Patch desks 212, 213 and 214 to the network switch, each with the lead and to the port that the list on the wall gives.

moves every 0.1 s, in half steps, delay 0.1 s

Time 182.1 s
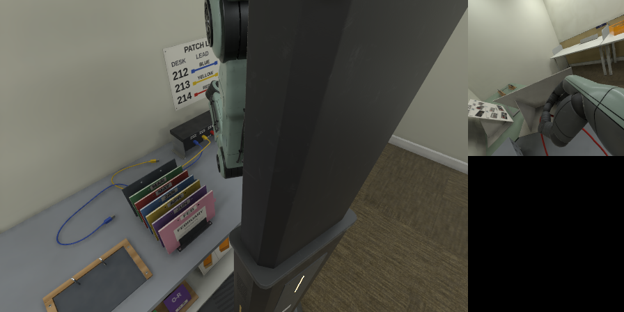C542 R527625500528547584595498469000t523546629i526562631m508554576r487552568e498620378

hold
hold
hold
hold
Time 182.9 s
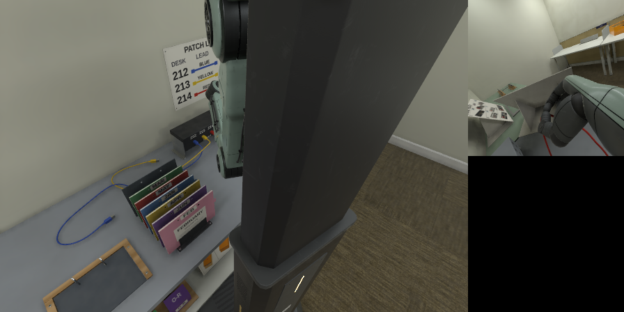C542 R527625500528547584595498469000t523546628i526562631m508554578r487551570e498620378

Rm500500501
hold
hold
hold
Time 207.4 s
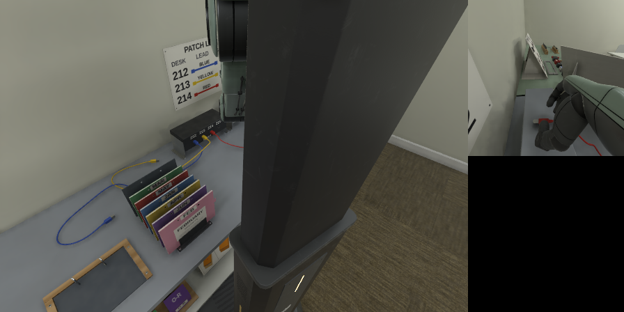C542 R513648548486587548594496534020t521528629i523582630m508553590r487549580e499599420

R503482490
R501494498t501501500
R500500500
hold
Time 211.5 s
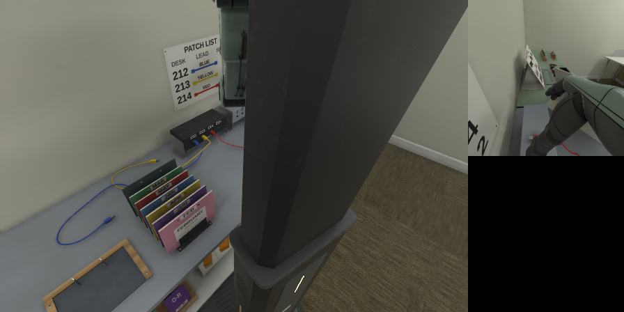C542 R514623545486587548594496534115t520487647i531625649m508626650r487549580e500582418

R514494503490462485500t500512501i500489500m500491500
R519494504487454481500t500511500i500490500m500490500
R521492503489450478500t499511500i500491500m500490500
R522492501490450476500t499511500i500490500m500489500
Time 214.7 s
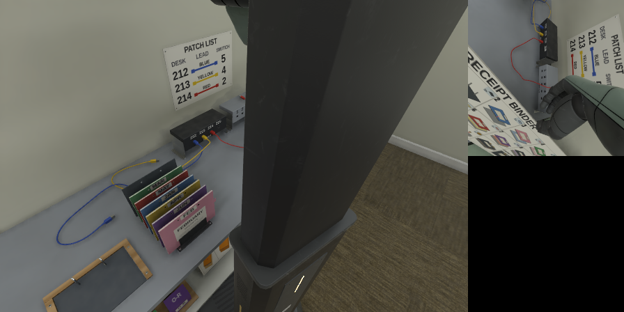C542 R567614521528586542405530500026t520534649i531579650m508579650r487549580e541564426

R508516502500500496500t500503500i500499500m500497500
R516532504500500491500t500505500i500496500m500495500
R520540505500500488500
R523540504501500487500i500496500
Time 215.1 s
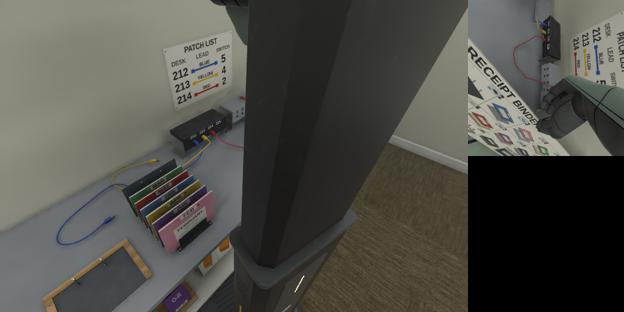C542 R569618521530585542406533500022t520536649i531578650m508576650r487549580e540564426

R520536502501500489500t500506499i500498500m500497499r500500499
R515530502500502491500t499500500m500500499
R509516500t500499500
Rm500501500
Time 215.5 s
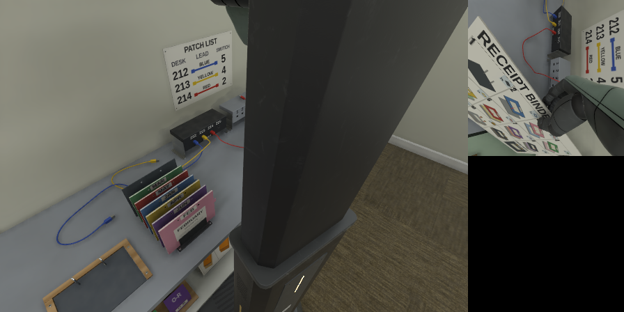C542 R574626522538583542409541501013t520541648i531574650m508572649r487549579e540564426

R500500500t500499500
hold
Rt500502500i500499500
Rt500505500i500496500m500496500
Ri500496500
Rt500505500i500496500m500496500
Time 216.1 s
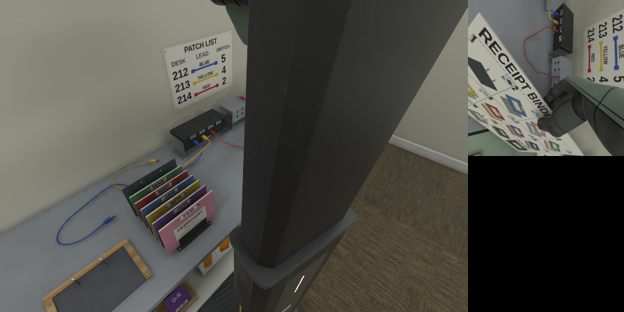C542 R574627522538582542409542501013t520540649i531573650m508573649r487549579e540564426

Rt500504500i500495500m500496500
Rt500504500m500496500
Rt500499500i500495500m500496500
Ri500495500m500496500
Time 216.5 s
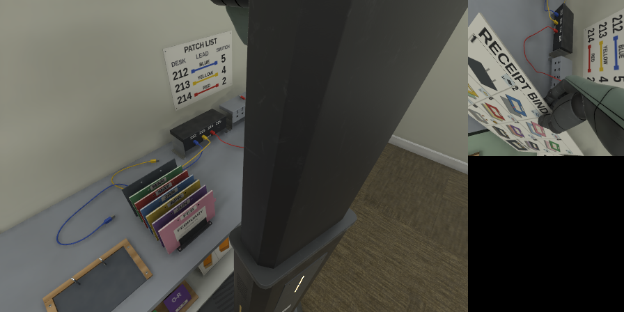C542 R574627522538582542409542501003t520545649i531567650m508567650r487549579e540564426

Rt500502499i500500499m499500500
Rt501517495i498495497m499495497r500500499
Rt503531488i497489495m499489494r500500496
Rt505538482i496483493m499483491
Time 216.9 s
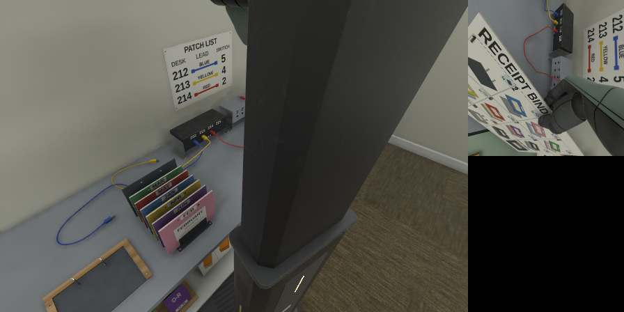C542 R574627522538582542409542501000t519546648i530564649m508565649r487549579e540564426

Rt505535482i497483492m499483490r500500496
R503498499t505535482i497482491m497482490r500500497
R517490498500500504500i497483492r500500497
R535480499500500509500t505535483r500501497
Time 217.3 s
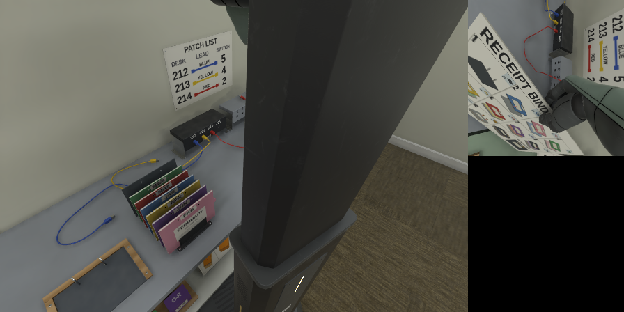C542 R575627522538582542409542501000t520548648i532563649m507565649r487549574e540564426

R546472500499500513500
R550470501501500514500r500501497
R546466500501500514500
R539464499500500512500r500501497
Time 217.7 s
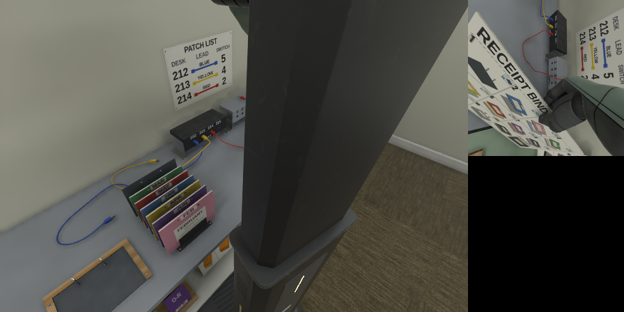C542 R584622522531585542406533501000t520548648i533563649m509564649r487550571e549554429

R520464493499502506500
R499470486499502502500
R491476483500504500500
R490476485500504500500
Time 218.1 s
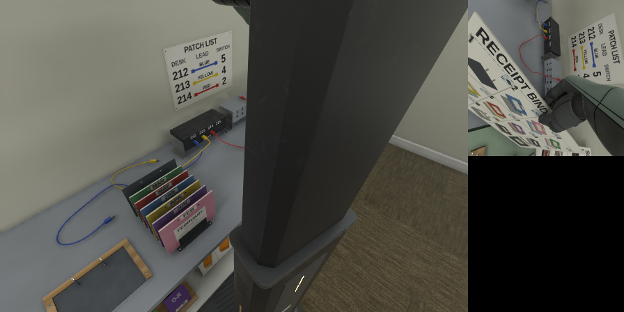C542 R588615521526587542404527502000t520548648i533563649m509564649r487551568e554548430

R486482476500506500500
R480492466500508500500
R474500460500510500500
R474498460500510500500
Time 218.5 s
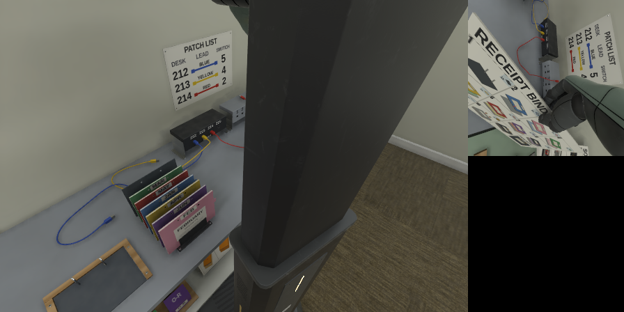C542 R585612515528587541404527507000t520548648i533563649m509564649r487551568e550560424

R470498456500512500500
R468500447500514500500
R463500443498514499500
R460500436498516499500i493483492m498483491r500501499
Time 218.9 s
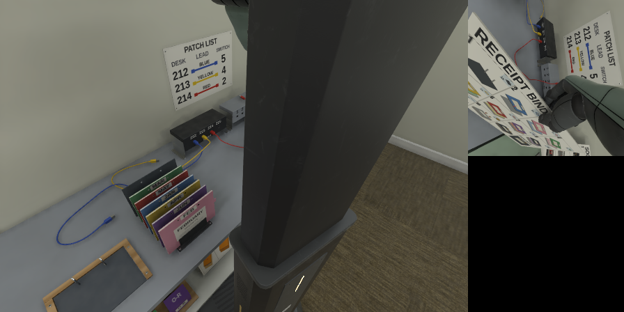C542 R578611505531587538405527516000t520548648i533563649m509564649r487551568e543574414

R455500429500520500500
R451500424499520502500
R448498421499520502500
R449500419500522500500t508535483i502479491m503486492
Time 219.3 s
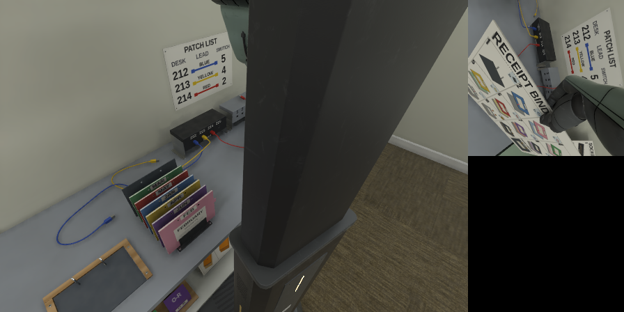C542 R569611489536587533408527529000t517548648i524565649m504562648r487552567e534587401

R449500419498522499500
R447500418497522501500
R447500418497522501500t503536482m496487492
R449500419500522500500
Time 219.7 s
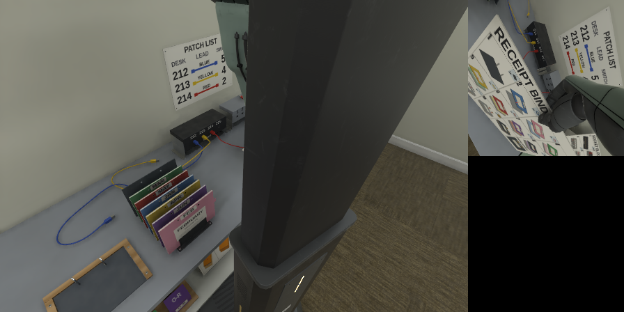C542 R557611471542587527415527544000t521548648i528564649m511563649r487552567e522597385

R450500422500522500500
R448500421497520501500
R449500419497522501500
R457512430500518500500
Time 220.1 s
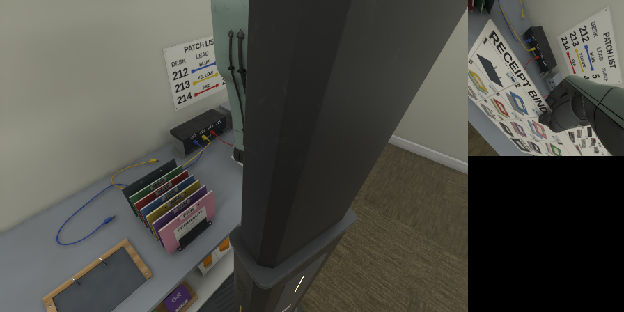C542 R545611453545587519423527558000t520548648i528564650m509563649r487552567e511602368

R469530453500512500500
R479540479497508498500
R482538504496502495500
R480532519494500494500t503535483m498485492
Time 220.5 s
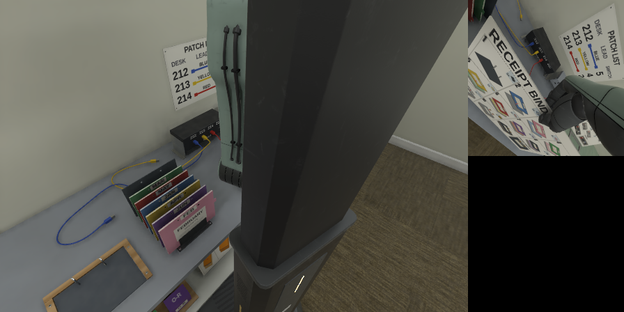C542 R538617441548587514430528566000t520548648i528564650m509563649r487552567e502603353

R475522525492500493500
R470518525493498492500
R471518523493498492500
R471518523494500494500
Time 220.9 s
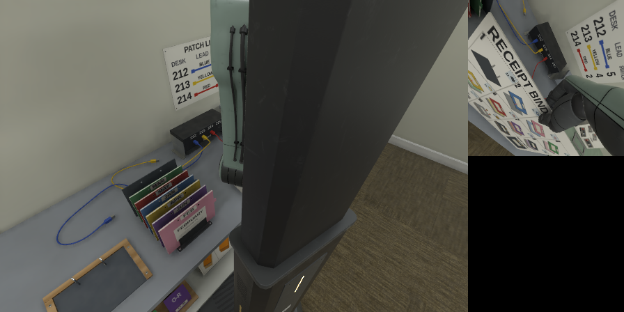C542 R533623446552585509432536564000t520548648i528564649m511563649r487552567e503603354

R472516526494500494500i498482491m496484490
R469512531497500494500
R462506536499500497500
R458500538i501480491m504486492
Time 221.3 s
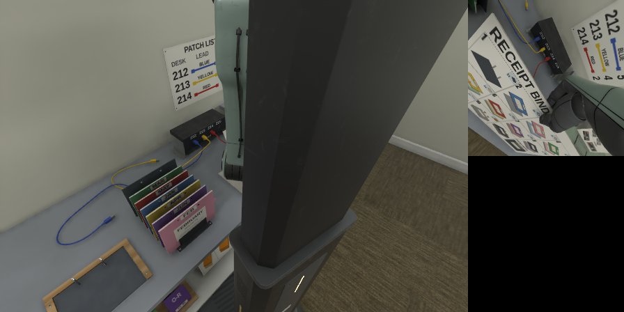C542 R526626452557582504434542562000t517548648i524564649m503563649r487552567e504603359

R457498540502500501500
R458498538t504535483i499482492
R458498538502500501500i492488494m500485491
R458500538
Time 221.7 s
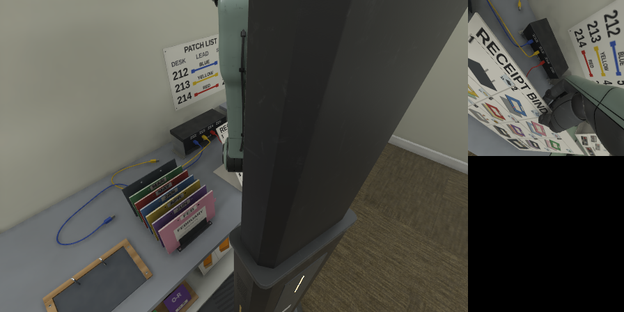C542 R517627461557582504434543562000t520547648i536562649m508564649r487552567e504603367

R458498538i493486493m498484491
R459498537501500503500t504535483i495484493
R464498532
R477498521
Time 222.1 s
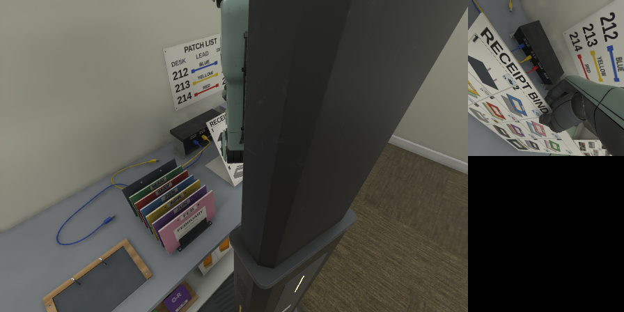C542 R508627470557582504434542563000t519548648i531563649m511564649r487552567e502601375

R491498509
hold
R498498499t504535483i495484492m495483490
hold
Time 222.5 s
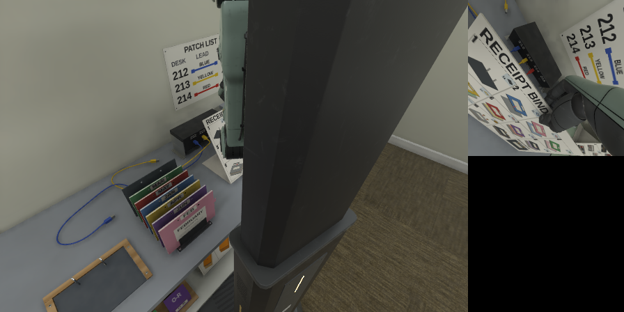C542 R505627473557582504434542563000t519548648i532563649m511564649r487552567e501601378

R500500500500502500500t502519493i498492496m497491495
Rt500501500i501500500m499500500
Rt500499500i501501500
Rm500501500
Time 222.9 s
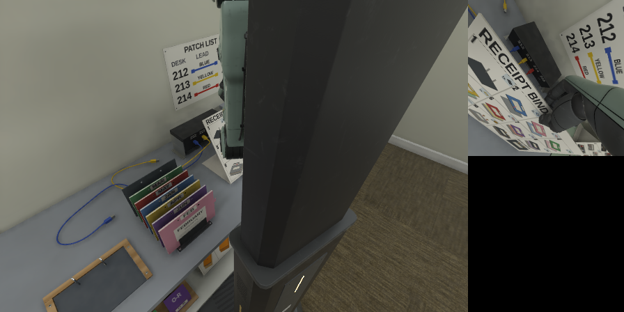C542 R505627473557582504435542563000t519547649i531564649m511565649r487552567e501601378

Rt500500499i500501500
Rt500500499m501501499
Rt500496499i500505500m501505499r500500501
Rt500491500i500508500m500509500r500498506
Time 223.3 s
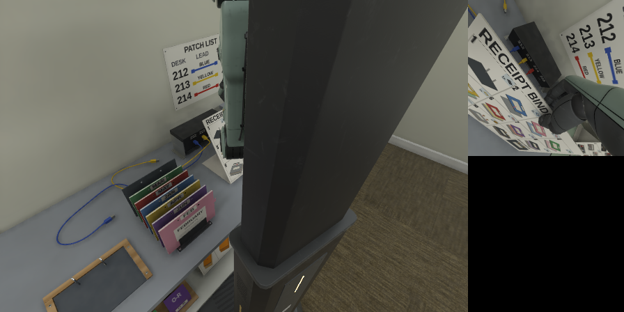C542 R505627473556582504435542563002t519545648i531566650m511567649r487552567e501601378

Rt500489501i500511501m499511501r500496508
Rt500489501i500512501m498510501r500497508
Rt500490500i499511500m497510500r500499506
Rt500492500i499508500m498508500r500501504
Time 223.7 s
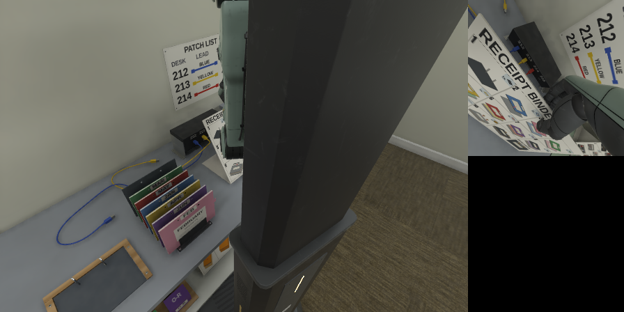C542 R505626473556582504435542563027t519533649i531579650m510579650r487548576e501601378

Rr500501503
Ri500502500r500500502
hold
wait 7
R496492503502498501500
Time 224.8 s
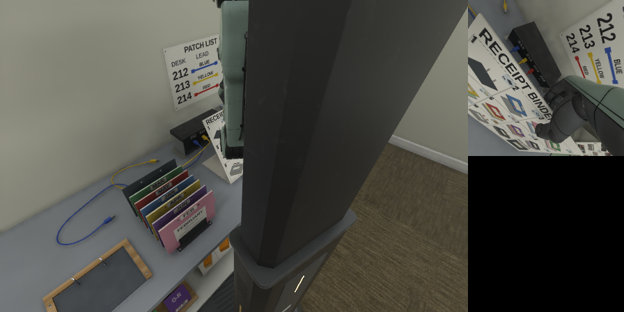C542 R505626473556582504435542563040t519527649i531586650m509586650r487548580e501601378

R490476506504498505500
R483462509507498508500
R479454513509498509500
R470452520507498508500
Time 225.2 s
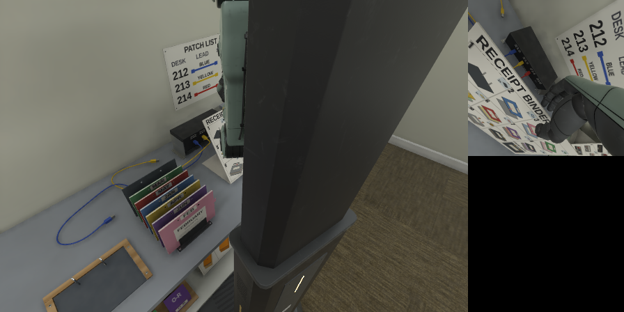C542 R503622474554584507433537564040t519527649i531586650m509586650r487548580e501600379

R456456530506498506500
R444466538504500505500
R438476541
R444482538
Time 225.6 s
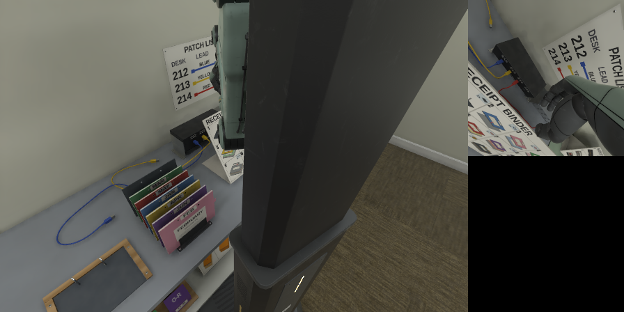C542 R493612481549586512430531565040t519527649i531586650m509586650r487548580e499598387

R459486528
R478490515
hold
hold
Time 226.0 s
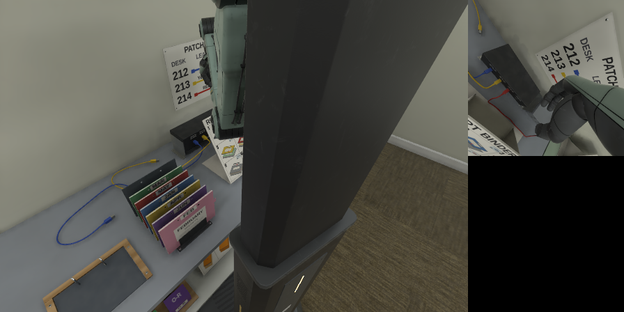C542 R484609487549586512430531565040t519527649i531586650m509586650r487548580e495595394

hold
hold
hold
Rt501499500i500502500m499499500
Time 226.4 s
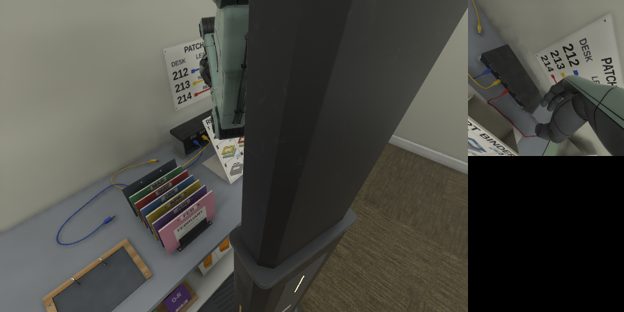C542 R484609487549586512430531565040t519527649i531586650m509586650r487548580e495595394

R500500500t500491502i498512503m499490496
Rt500477502i495523502m498474475
Rt500469500i494531499m499468452
Rt500471497i493526496m501479453
